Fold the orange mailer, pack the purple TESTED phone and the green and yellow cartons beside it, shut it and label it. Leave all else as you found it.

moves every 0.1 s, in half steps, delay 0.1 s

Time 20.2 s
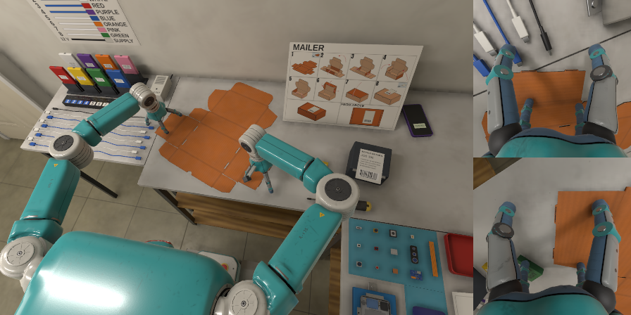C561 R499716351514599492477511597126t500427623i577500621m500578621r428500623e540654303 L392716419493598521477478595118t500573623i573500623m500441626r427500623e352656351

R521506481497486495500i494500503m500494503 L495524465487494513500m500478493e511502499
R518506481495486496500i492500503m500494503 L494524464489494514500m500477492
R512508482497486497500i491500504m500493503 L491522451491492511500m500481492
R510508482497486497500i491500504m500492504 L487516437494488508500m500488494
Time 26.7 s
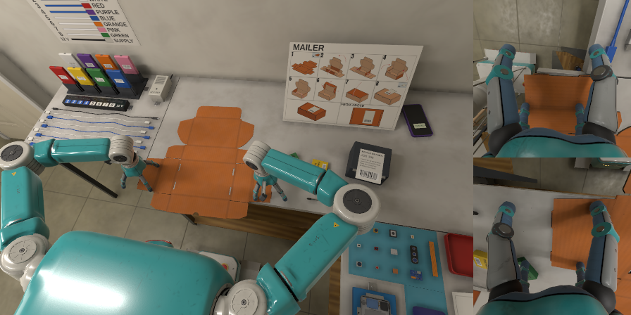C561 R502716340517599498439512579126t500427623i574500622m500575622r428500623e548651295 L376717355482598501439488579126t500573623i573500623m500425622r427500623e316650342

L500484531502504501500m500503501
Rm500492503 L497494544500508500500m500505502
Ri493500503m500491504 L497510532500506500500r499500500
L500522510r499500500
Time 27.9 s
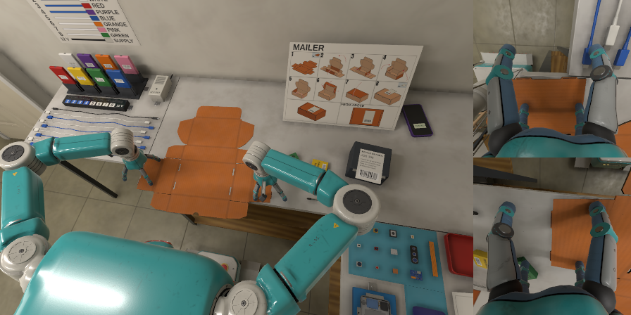C561 R502716340517599499439511579126t500427623i573500623m500573623r428500623e548651295 L376718363484599502443489581126t500573623i573500623m500426623r427500623e316652342

R495510506497508495500m500490503 L501512498
L501512496
Rm500494502 L502512494
R506512499i498500501m500496501 L502512488
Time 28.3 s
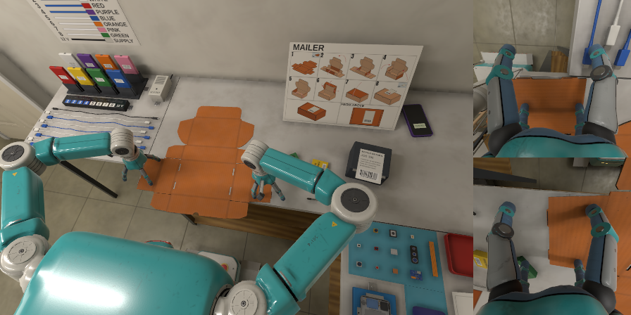C561 R501716341517599499441511580126t500427623i569500624m500569624r428500623e547651296 L376718363484599502442489581126t500573623i573500623m500427623r427500623e317652342

R507512498497500495500m500497501 L501512483502498507500
R508512496497498495500i499500501 L499512473502496507500r501500500
R509512492497498495500i499500501m500498501 L500514466e502500501
R509512492i499500501m500499501 L498514467502498507500m500496499
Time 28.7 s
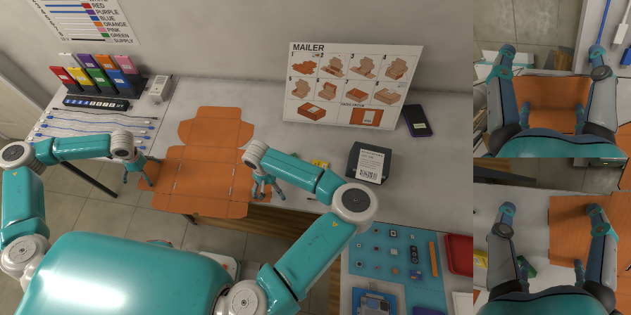C561 R501716341516599499440511579126t500427623i571500624m500570624r428500623e547651295 L377718359484599501440489580126t500573623i573500623m500431624r428500623e316651342

R509512492497498495500i499500501m500499501 L497514472502498507500m500496498
Ri499500501m500498501 L497514479m500495498
L497512485m500496498
Rm500497501 Lm500495498
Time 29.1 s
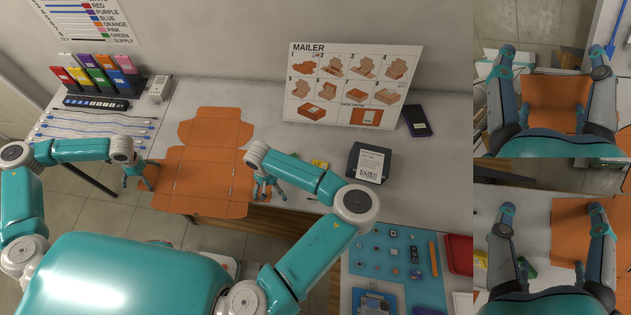C561 R502716341516599499439511579126t500427623i572500624m500572623r428500623e548651295 L377718356484599501439489578126t500573623i573500623m500430624r427500623e316651342

R504510495498500493500
Ri499500500 Lm500494498
Rm500497501
R504508495t500504500i496500500m500494500r504500500 Lm500493498
R504494495t500512500i488500500m500488500r512500500 L498500493
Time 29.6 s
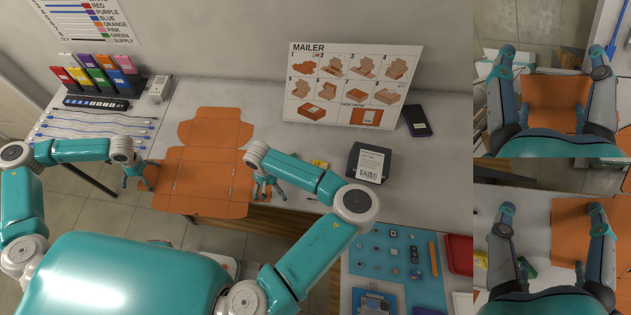C561 R502716341516599499439511579126t500427623i572500624m500573623r428500623e548651295 L377718356484599501439489578126t500573623i573500623m500429624r427500623e316651342

R505478497t500512500m500487500 L498490496m500493498r501500501
R507456498t500510499i489500499m500488500r511500499 L497482503m500494498
R508442499t500507499i491500499m500489499r510500499 L496480507m500501500
R512440507499510507500t500506500i490500500m500488500r511500500 L494490508502502501500m500504501
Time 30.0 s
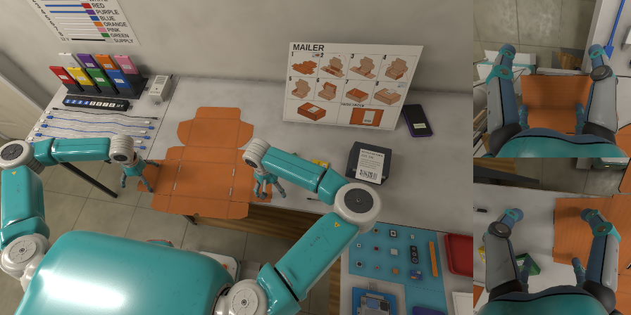C561 R503710340518598498439513578105t500441623i559500623m500559623r441500623e548647294 L376716356482598502440487579126t500573623i573500623m500422621r427500623e316650342

R514444517497520516500t500505500i488500500m500488500r512500500 L495502506502504501500
R512458523496524520500t500505500i488500500m500487500r513500500 L497510503m500502501
R510472526497526523500t500506500i489500500m500488500r512500500e505490494 L497516500500502500500r499500499
R508482525495526525500t500508500i488500500m500488500r512500500 L498516499e500510500
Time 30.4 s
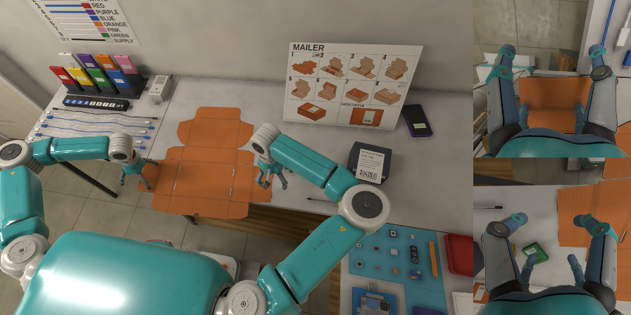C561 R505700344506600494450508586084t500447623i546500623m500545623r455500623e550644292 L376717358481598503442487580126t500573623i573500623m500426623r428500624e316651342

R510482526497526523500t500509500i488500500m500489500r512500500e503506497 L500512497m500501500e504502501
R508484528497526523500t500509500i490500500m500495500r505500500e504510495 L500512497m500502500
R508492525497526523500t500511500i495500500m500495500r505500500e502516501
R508488528497526523500t500512500i497500500r503500500e503510497
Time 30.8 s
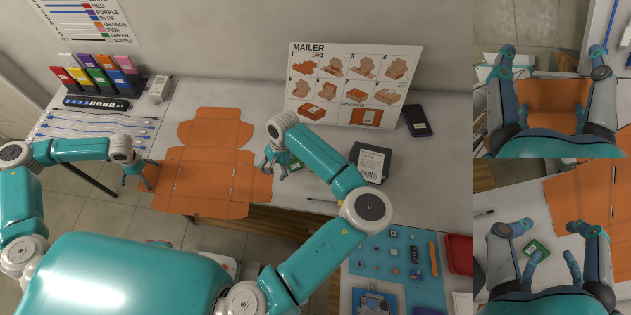C561 R507696350486599492467503594064t500457623i534500623m500535623r465500623e550645291 L376718358483598502442488580126t500573623i573500623m500426622r427500623e315650342

R508490528497526523500t500503500i494500499m500493499r507500499 Lm500503501
R507488529497528523500t500509497i482500494m500482494r518500494
R505492525495526525500t500502500i497500500m500498500r502500500 Lm500503502r500500501
R507490526495526525500t500510498i491500497m500492497r509500497
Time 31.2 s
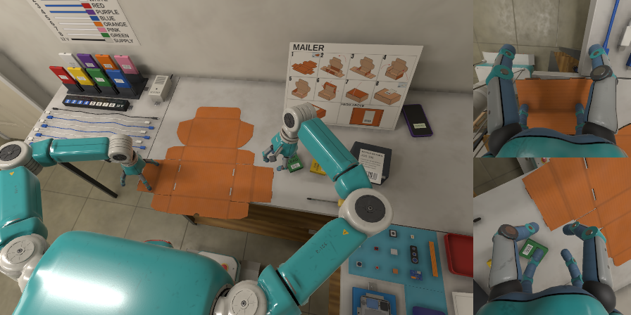C561 R508694356467594493486502599043t500467622i524500621m500524621r476500621e550647291 L376718358483599503442488580126t500573623i573500623m500426622r427500623e315650342

R506490528497526523500t500500502i509500503m500509503r491500503 Lm500504502
R504492529497526523500t500499501 Lm500504502
R503494528497524526500
R501496530496524527500
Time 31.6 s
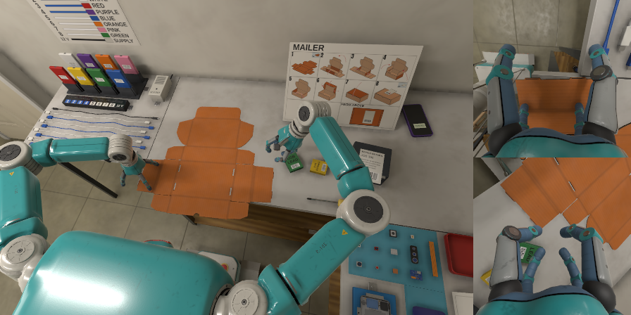C561 R509692362449586498505505600046t500469623i529500623m500529623r471500623e550651292 L376718358483599503442488580126t500573623i573500623m500426623r427500624e315650342

R499494530496524527500i502500500 Lm500505502r500500499
R497496532496522527500
R495498532496520527500
R492500532494520529500 L500510497506500505500
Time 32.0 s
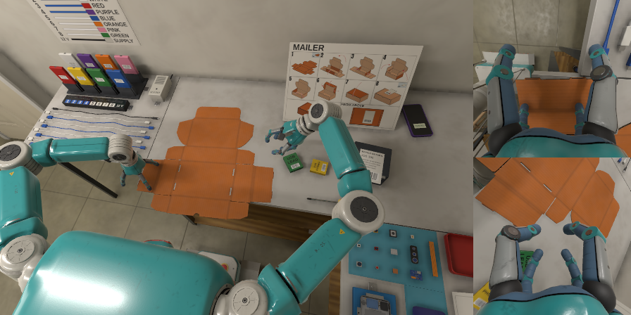C561 R508692369432573505520511597049t500468623i532500623m500531623r469500623e548656294 L376718358483599502442488580126t500573623i573500623m500426623r427500623e315650342

R488502534496518530500 L499508494513500503500m500506502
R484504536495516532500 L498506493521498499500
R481506536496514533500 L498504493527498499500
R477508538496512533500 L498504493530498499500
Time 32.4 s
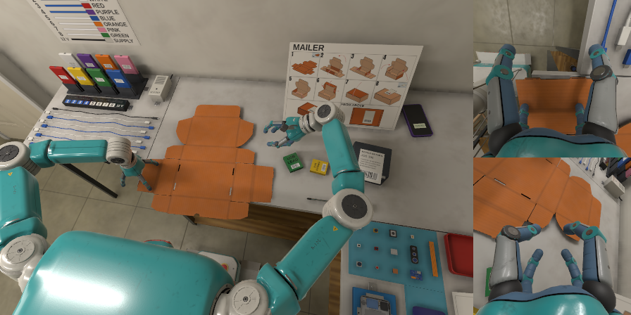C561 R504692377418556512528522593049t500468623i532500623m500531623r469500623e543663298 L376717357486598511441482579126t500573623i573500623m500426623r427500623e313649340

R474510541498510534500 L498504493530498499500m500507503
R473508540498510534500e454538534 L498506493528498500500
R474510538497510532500e448536535 L497506495527498502500
R479510532498508527500e445528535 L498508496524498502500
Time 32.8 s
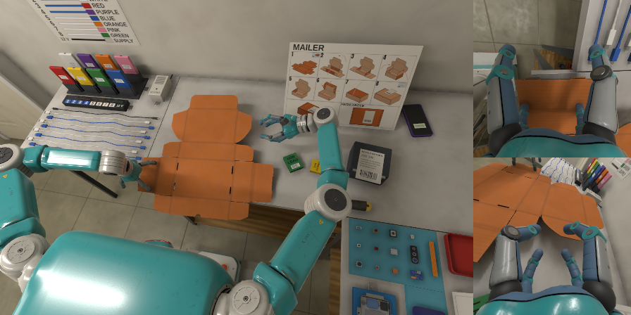C561 R498694385407533518529532590049t500468623i532500623m500531623r469500623e532671306 L375716356490595529440471575126t500573623i573500623m500427623r427500623e310649339

R482506524498506522500 L498508499519496502500r500500501
R488504518499504514500 L498510499516496503500m500507503
R493502512500502510500 L499510502513496503500
R495500506
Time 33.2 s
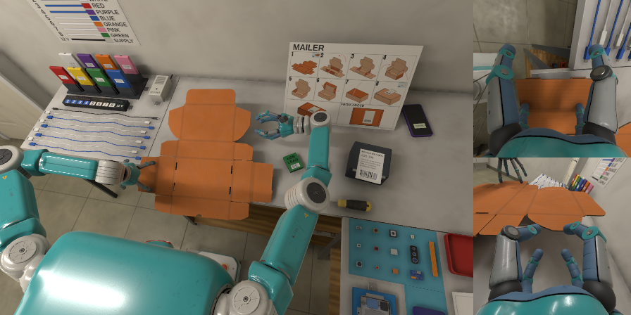C561 R495695390404519521527537589049t500468623i532500623m500531623r469500623e521671313 L375715355492592539440465571126t500573623i573500623m500427623r427500623e309650338

Lr501500500
hold
hold
hold
hold
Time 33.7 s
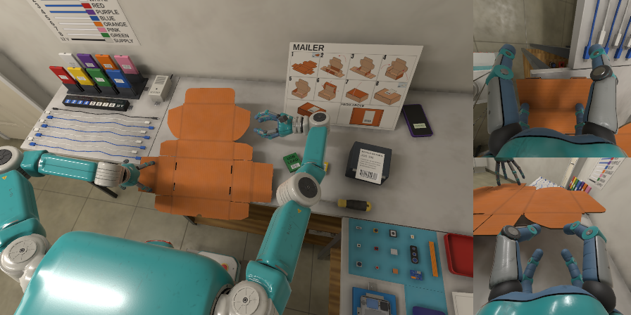C561 R495695390404518521527537589049t500468623i532500623m500531623r469500623e519671314 L375715355493592539439464571126t500573623i573500623m500427623r427500623e309650338

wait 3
R492500504 Lr502500501
R482500506
R467500509 Lm500506502
R455502507
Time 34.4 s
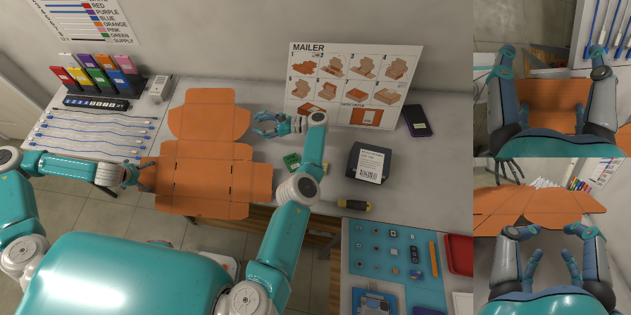C561 R492696391404519521526537589049t500468623i532500623m500531623r469500623e520672313 L375715355493592539439464571126t500573623i573500623m500427623r427500623e309650338

R444500508
R437498510
R438500509
R444500508
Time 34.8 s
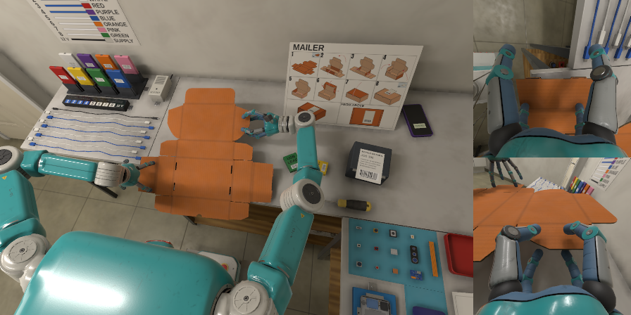C561 R479696393404519521527537589049t500468623i532500623m500531623r469500623e521677311 L375715355493592539439464571126t500573623i573500623m500427623r427500623e309650338

R461494507496500502500 L501512506502496507500
R478490505493498502500 L501514508496496507500r502500500
R492492504502496501500 L500516510490496510500
R496498502510494500500 L501520511484496510500
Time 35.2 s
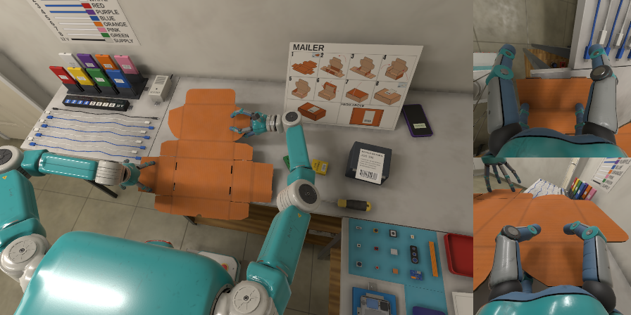C561 R472695394404518520525540588049t500468623i532500623m500531623r469500623e518677312 L375715355492593535440467573126t500573623i573500623m500427623r427500623e310650338

R498502499517490501500 L501522511480496512500
R500506497520490501500 L501524511478496511500r502500501
R498510496518490500500 L501528511477496512500
R499510492517490498500 L501528508479496513500
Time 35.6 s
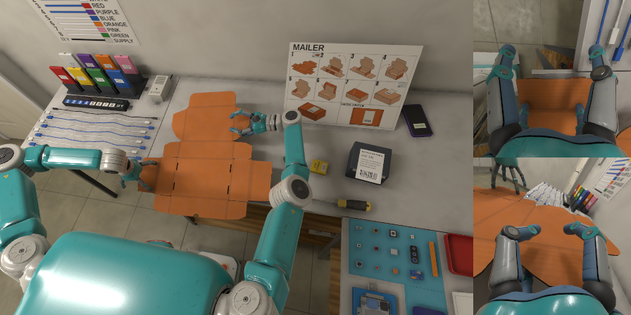C561 R472696394402515515519528594051t500468623i532500623m500532623r469500623e512674316 L376717357488598517441479578126t500573623i573500623m500427623r427500622e312650340

R499508492518490500500 L499530507481496513500
R500506490521492499500 L499530504484496513500
R499494489520492498500 L499528502m500507503
R499486486521494497500 Lr503500502
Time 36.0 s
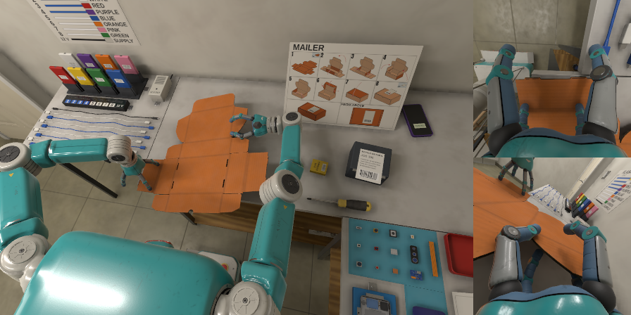C561 R471698391402514511513514598051t500468623i532500623m500533623r469500623e510674316 L376718358486599501442491581126t500573623i573500623m500427623r427500623e314651341

R497482485521496497500m500498499
R497482482521496497500m500497499 L497524497504496511500
R495482481523494498500
R495484481521492499500m500496499
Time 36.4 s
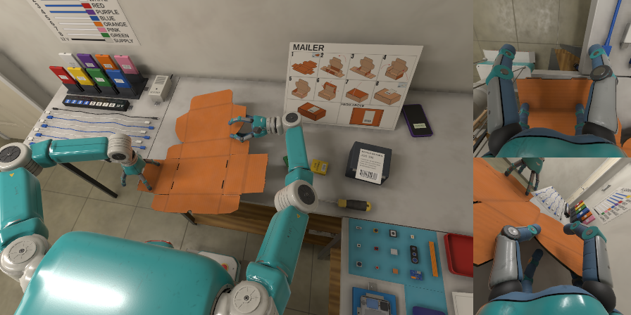C561 R471694388402515510510498599052t500468623i532500623m500534623r469500623e521680310 L376718358486599501442491581126t500573623i573500623m500428623r426500623e314651341

R495484481521492499500 Lr505500502
R495484481521492499500m500495499 Lm500505502r506500502
R495488481521492499500m500494500
R494488479518490500500m500493500 Lr508500503
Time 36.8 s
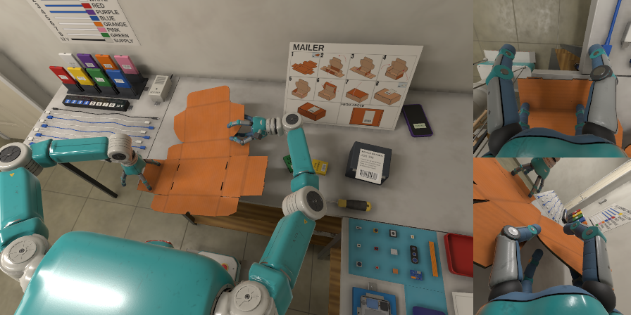C561 R471691384401514508505482598053t500468623i532500623m500535623r469500623e525682307 L376718357486599501443491581126t500573623i573500623m500429624r424500622e314651341

R494488479518490500500
R492490478520490498500m500491499 Lm500503501r509500504
R490490474524488496500m500490499 Lr510500504
R491488470528486497500m500490498 Lr511500504
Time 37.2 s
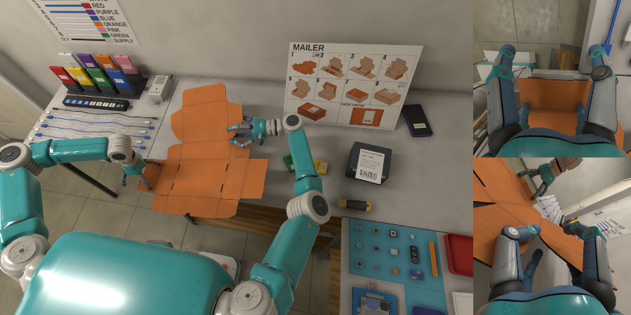C561 R471689379401515504499467595053t500468623i532500623m500535624r469500623e528683304 L376718357486599501443491582126t500573623i573500623m500429624r423500622e314651341

R491490470525486498500m500490498 Lm500502501r512500504
R492492475521488497500 Lr513500505
R491496485513492497500 Lr514500505
Lm500502501r515500505
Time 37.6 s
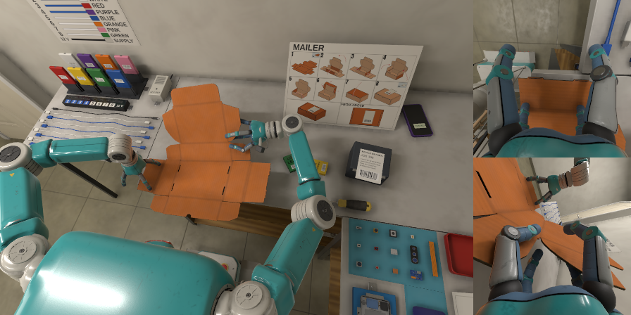C561 R470686374401517499491451587049t500468623i532500623m500531623r469500623e530685302 L376718357486599501443491582126t500573623i573500623m500429623r423500621e314651341

R496502499 Lm500501501
Lr516500506
R499498502500500500500m500495499 Lr516500506
Rm500496499 Lr517500506
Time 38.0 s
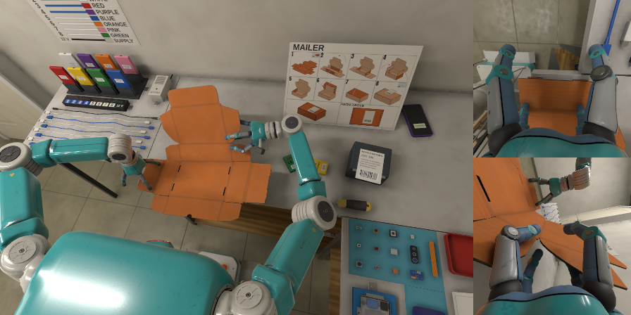C561 R470686373401517499491451586047t500468623i532500623m500529623r469500623e530685302 L376718358486599502443491582126t500573623i573500623m500428624r424500622e314651341

Lr518500506
Rm500498500 Lm500501501
Lr518500506
Rm500499500 Lm500501500r519500506
hold
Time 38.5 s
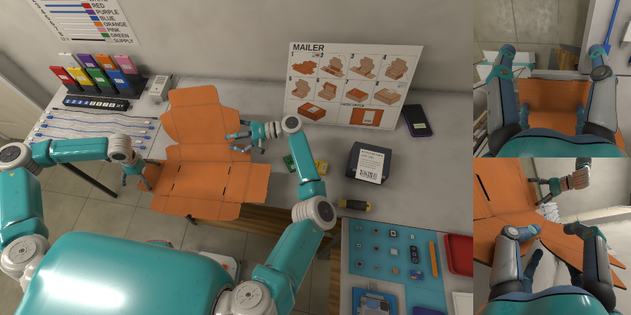C561 R470686373401517499491450586047t500468623i532500623m500529623r469500623e530685302 L376718358486599502443491582126t500573623i573500623m500427624r425500622e314651341

Rm500499500 Lr519500505
hold
R499498502m500500501 Lm500504502r517500505
Rt500492500i507500500m500508500r492500500 L493526496
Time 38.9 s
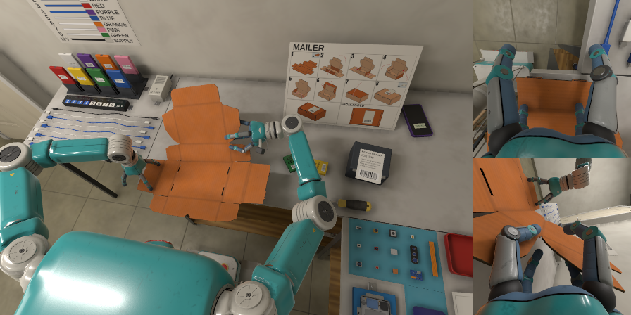C561 R470686373401517499491451586048t500468623i532500623m500530623r469500623e530685302 L377718358486599503442489581126t500573623i573500623m500424622r429500623e314651341

Rt500481500i516500500m500519500r484500500 L494532495m500506503
R497498495504498498500t500470498i523500500m500531498r477500500 L492534494
R494492482513494497500t500463496i527500500m500540496r473500500 L492536494m500507503r515500504
R493488471519490495500t500461492i529500500m500545491r471500500 Lm500508503
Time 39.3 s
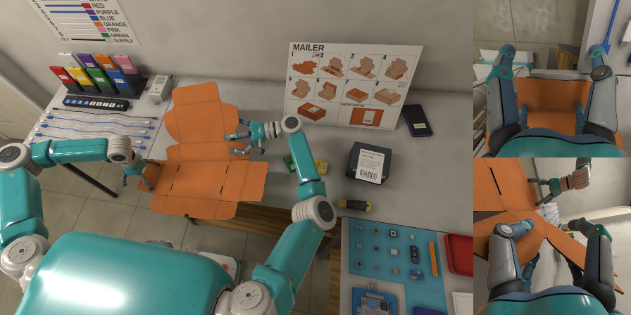C561 R469686372402518498489449585089t500446623i548500624m500549623r452500624e531685301 L377719358487599503442490581126t500573623i573500623m500424622r429500624e314651341

R492488465525488495500i521500499m500537489r479500499 Lr514500504
R494492464528488494500t500487496m500525489 Lm500509503
R496496471524490493500t500499500i503500499m500510494 Lm500509504
R495496475521490494500t500504502m500501500 Lm500510504
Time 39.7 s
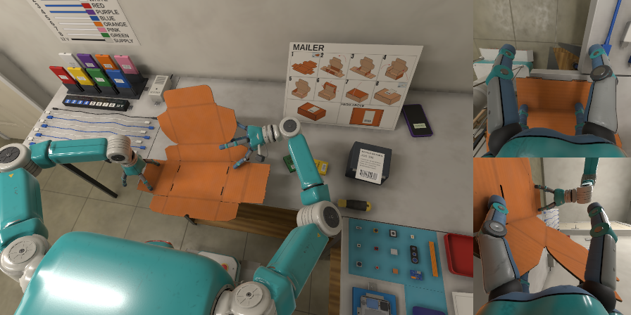C561 R468684364403523494481435573126t500416617i572500623m500591613r428500623e534686297 L377719358488599503442490581126t500573623i573500623m500425622r428500623e314651341

R496498476518490494500t500506503m500495504
R497500472519488495500t500508504m500490507 Lm500511504r513500504
R495502465522484492500t500507504m500486509 Lm500511505
R496506461525480492500t500505503m500484509 Lm500512505
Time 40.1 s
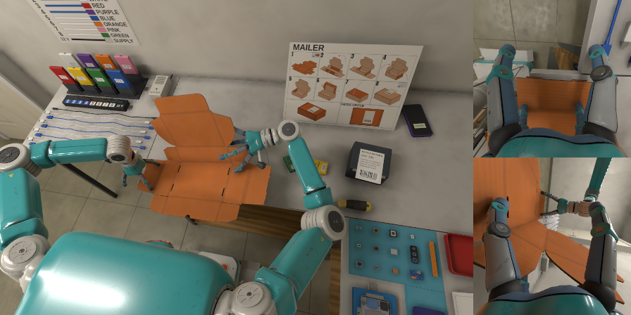C561 R468684358404528490473426561126t500423621i573500623m500590614r428500623e537687295 L377719358488599503442491581126t500573623i573500623m500425622r428500623e314651341

R498512462525476492500m500484508
R498516462525476492500t500502501m500485506 Lm500513505
R498518465525476492500m500488505e509498492
R501520467525476492500m500491503 Lm500514505r512500505
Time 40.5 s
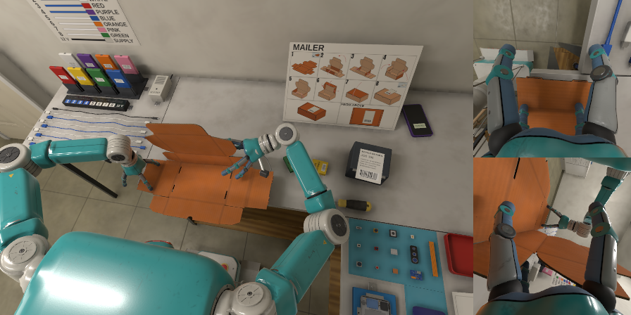C561 R467688349409536481459418541126t500427623i573500623m500573623r428500623e538688293 L377719358488599503441491581126t500573623i573500623m500425622r428500623e314651341

R501522467523476491500m500494502
R502518476519482490500m500497501
R500508490m500500501 Lm500515505r512500504
Rm500501500
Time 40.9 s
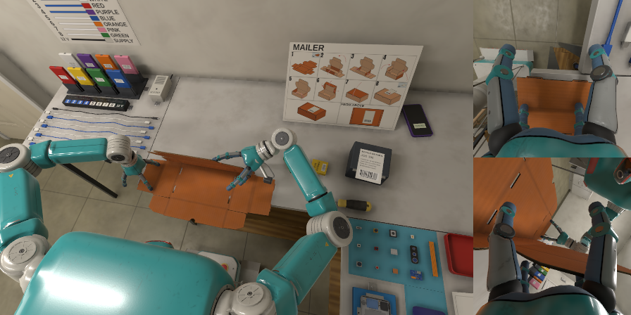C561 R468692343415545475449416521126t500428624i573500623m500568625r427500623e539688292 L377719358488599503441491580126t500573623i573500623m500425623r428500624e314651341

Lr512500503
Rm500501500 Lm500516505r511500503
Rm500501499
Rm500502499 Lr511500503
R497500503 Lm500517505
Rm500502499
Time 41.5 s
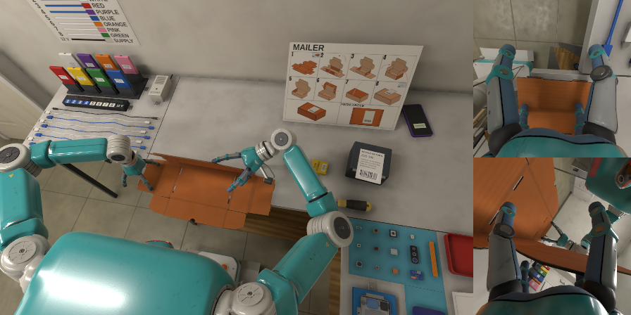C561 R468692343415545474449416521126t500428624i573500623m500570624r427500623e539688292 L377719358488599502441491580126t500573623i573500623m500425622r428500623e314651341

Rm500502499 Lm500518505r511500503
hold
Rm500502500
R498498499 Lm500519506
R497494479500506500500 Lr511500504
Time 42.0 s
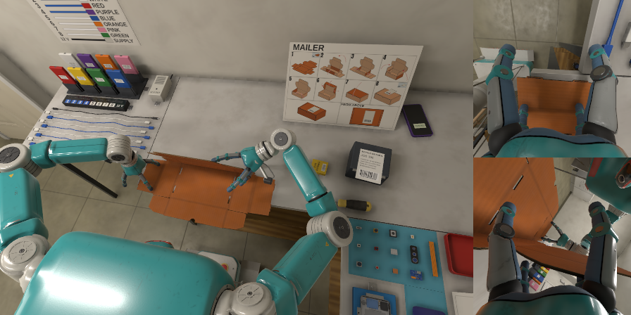C561 R468692343415545474449416521126t500428624i573500623m500574623r427500623e539688292 L377719358488599502441491580126t500573623i573500623m500425622r428500623e314652341

R497492456499512502500 Lm500520506
R499492442500512500500m500499500
R498496439501508498500m500498500
R500504456507500495500 Lm500521506
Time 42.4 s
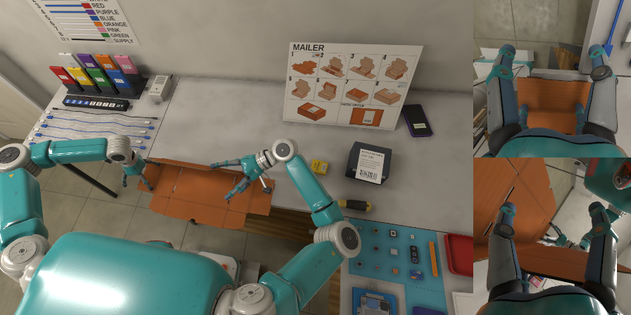C561 R467691333413546481451417525126t500428623i573500623m500574623r427500623e546690281 L377719357488599502441491580126t500573623i573500623m500425622r427500623e314652341

R502512478509492492500m500498500
R503514490510486490500 Lm500522506
R502516491512484489500m500498501 Lr511500504
R502520491513482485500 Lm500522507
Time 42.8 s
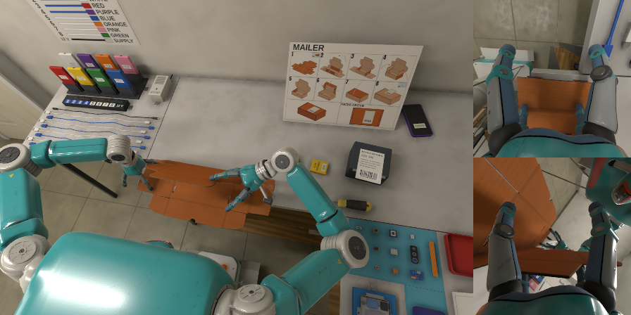C561 R468694327417552480445418516126t500428623i573500623m500574622r427500623e547690280 L377719357488599502441491580126t500573623i573500623m500426622r427500623e314652341

R505524491512478482500m500497502 Lm500523507
R505524491512478479500
R504524493512478479500m500496502
R504520495511480480500 Lm500524507
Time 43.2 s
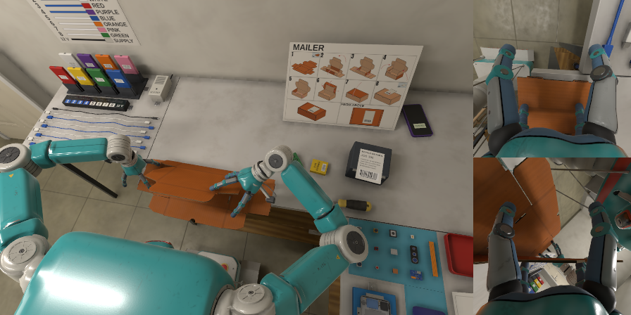C561 R469699325429565473433426498126t500428623i573500623m500573623r427500623e546687283 L377719357488599502441491580126t500573623i573500623m500426623r427500623e314652341

R503514500508484484500
R502508501503492490500
hold
Lm500525506
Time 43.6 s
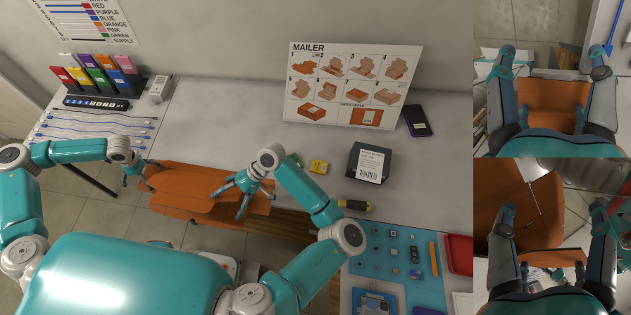C561 R470702324438573471427433488126t500428623i573500623m500573623r427500623e546685286 L377719357488599502441491580126t500573623i573500623m500426623r427500623e314652341

Rr501500501
R499502502498498499500
R502510501503490490500m500498500
R506522499509480476500r502500501 Lm500526506
